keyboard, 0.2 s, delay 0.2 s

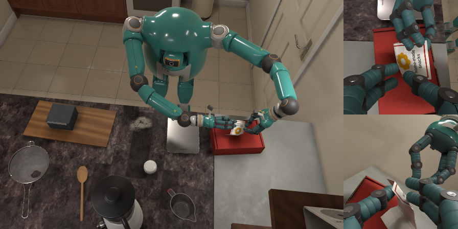R 345 1159 687, 100 -2 -5, -5 -59 -80, 13, tips 0 -16 145, 12 15 147, -12 15 147. L 407 1133 647, -49 87 7, 12 -1 99, 6, tips 0 12 145, 12 -11 146, -12 -11 147. Base. Camera 1317, 4 85 53, 100 -4 0

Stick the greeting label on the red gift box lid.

R> a1 r11 w4
